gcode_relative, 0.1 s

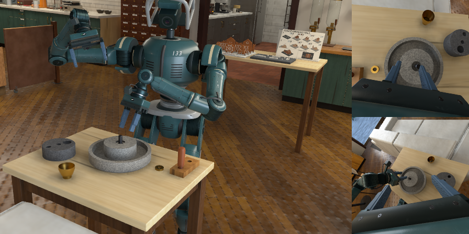R 437 -210 380, 49 47 -73, 47 -85 -23, 107. L 492 -32 147, 41 -19 -89, -44 -90 -1, 47. Base. Camera 1740 467 676, -91 -22 -34, -26 97 5

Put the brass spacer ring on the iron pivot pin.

T1 G91 G1 X9.7 Y-8.6 Z-23.4 A-2.6 B2.5 C3.0 S107.0
T2 G91 G1 X3.7 Y22.8 Z-12.0 A-0.1 B-0.3 C5.4 S51.0
